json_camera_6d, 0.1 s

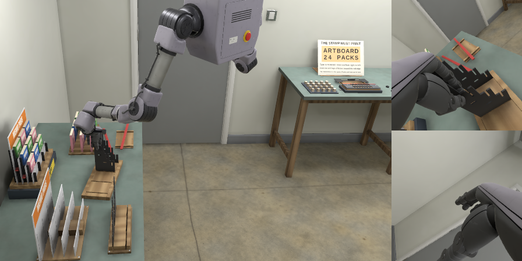R -56 -601 2177, -31 42 85, -74 -67 6, 96, tips 15 -12 123, 26 105 124, 5 106 125, -16 106 122, -40 102 103. L -468 75 1867, -6 84 54, -5 53 -84, 0, tips 15 -39 124, 21 -53 125, 5 -53 125, -11 -48 122, -28 -49 109. Base. Camera 1189, 6 -87 -50
{"right": {"position": [-0.056, -0.601, 2.177], "rotation": [-0.599, 0.612, -0.516, -0.738, -0.672, 0.059], "gripper": 0.096, "thumb": [0.015, -0.012, 0.123], "index": [0.026, 0.105, 0.124], "middle": [0.005, 0.106, 0.125], "ring": [-0.016, 0.106, 0.122], "little": [-0.040, 0.102, 0.103]}, "left": {"position": [-0.468, 0.075, 1.867], "rotation": [0.997, 0.076, -0.016, -0.054, 0.534, -0.843], "gripper": 0.000, "thumb": [0.015, -0.039, 0.124], "index": [0.021, -0.053, 0.125], "middle": [0.005, -0.053, 0.125], "ring": [-0.011, -0.048, 0.122], "little": [-0.028, -0.049, 0.109]}, "base": [0.000, 0.000, 0.000]}

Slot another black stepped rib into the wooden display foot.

{"right": {"position": [-0.056, -0.601, 2.177], "rotation": [-0.599, 0.612, -0.516, -0.738, -0.672, 0.059], "gripper": 0.096, "thumb": [0.015, -0.012, 0.123], "index": [0.026, 0.105, 0.124], "middle": [0.005, 0.106, 0.125], "ring": [-0.016, 0.106, 0.122], "little": [-0.040, 0.102, 0.103]}, "left": {"position": [-0.469, 0.080, 1.870], "rotation": [0.997, 0.075, -0.014, -0.052, 0.535, -0.843], "gripper": 0.000, "thumb": [0.016, -0.048, 0.121], "index": [0.020, -0.047, 0.123], "middle": [0.005, -0.050, 0.123], "ring": [-0.011, -0.048, 0.122], "little": [-0.029, -0.050, 0.109]}, "base": [0.000, 0.000, 0.000]}
